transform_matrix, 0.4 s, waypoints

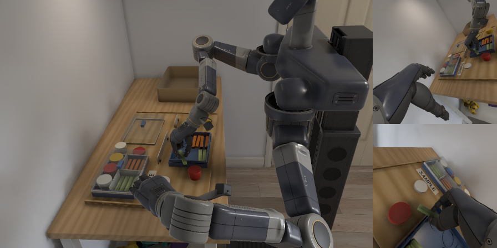R 422 17 73, 0 0 -100, 93 38 0, 4, tips 15 33 124, 16 57 126, 6 45 63, -10 43 56, -22 42 51. L 403 438 248, 26 -31 -91, -59 70 -41, 96, tips 15 12 123, 21 -106 124, 4 -106 125, -13 -107 122, -28 -104 102. Base. Camera 230 926 788, 15 -84 -52, -99 -14 -6
right matrix: -0.377 0.926 0.001 0.422 0.926 0.377 0.003 0.017 0.002 0.002 -1.000 0.073; gripper: 0.004; thumb: 0.015 0.033 0.124; index: 0.016 0.057 0.126; middle: 0.006 0.045 0.063; ring: -0.010 0.043 0.056; little: -0.022 0.042 0.051
left matrix: -0.766 -0.589 0.259 0.403 -0.643 0.698 -0.314 0.438 0.004 -0.407 -0.914 0.248; gripper: 0.096; thumb: 0.015 0.012 0.123; index: 0.021 -0.106 0.124; middle: 0.004 -0.106 0.125; ring: -0.013 -0.107 0.122; little: -0.028 -0.104 0.102
base: 0.000 0.000 0.000

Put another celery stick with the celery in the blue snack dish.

right matrix: -0.105 0.995 -0.001 0.405 0.995 0.105 -0.002 -0.026 -0.002 -0.001 -1.000 0.072; gripper: 0.000; thumb: 0.017 0.047 0.119; index: 0.018 0.042 0.120; middle: 0.006 0.044 0.064; ring: -0.010 0.042 0.056
left matrix: -0.766 -0.589 0.259 0.403 -0.643 0.699 -0.313 0.438 0.003 -0.406 -0.914 0.248
